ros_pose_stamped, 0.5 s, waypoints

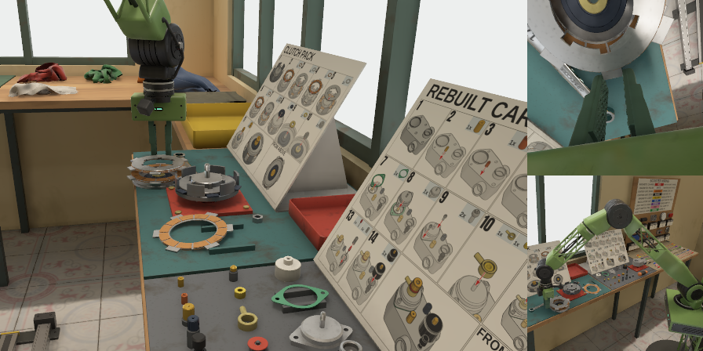R 887 286 833, 0 -1 -100, -67 74 0, 19. Base. Camera 185 -480 1154, 77 54 -33, 58 -81 4
pose: {position: {x: 0.8874, y: 0.2863, z: 0.8326}, orientation: {x: 0.359, y: -0.933, z: 0.003, w: 0.001}}
gripper: {position: 0.0194}
base: {forward: 0.0000, left: 0.0000, turn_left: 0.000}

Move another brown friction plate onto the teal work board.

pose: {position: {x: 0.8870, y: 0.2857, z: 0.8218}, orientation: {x: 0.357, y: -0.934, z: 0.003, w: 0.002}}
gripper: {position: 0.0000}
base: {forward: -0.0001, left: 0.0000, turn_left: 0.001}
